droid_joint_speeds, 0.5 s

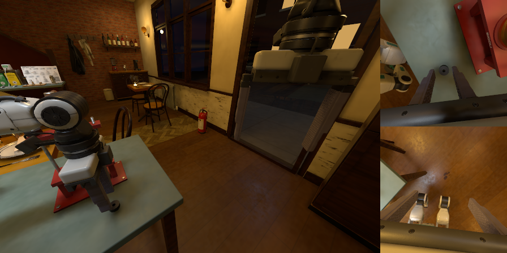R joints 140 16 -111 76 -43 98 -126, 434 -76 243, 0 0 -100, 0 -100 0, 128. L joints -24 105 40 133 111 -91 0, 304 313 55, 0 0 -100, 78 63 0, 44. Torso joints 196. Base. Head 17 27. Camera 158 26 394, 85 26 -46, 29 -96 0

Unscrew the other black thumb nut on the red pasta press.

[0.00, 0.00, 0.00, 0.00, 0.00, 0.00, 0.00, 0.00, 0.42, -0.19, 0.24, -0.14, 0.36, -0.63, -1.08, 0.66, 0.000, 0.000, 0.000, 0.000, 0.00, 0.00]
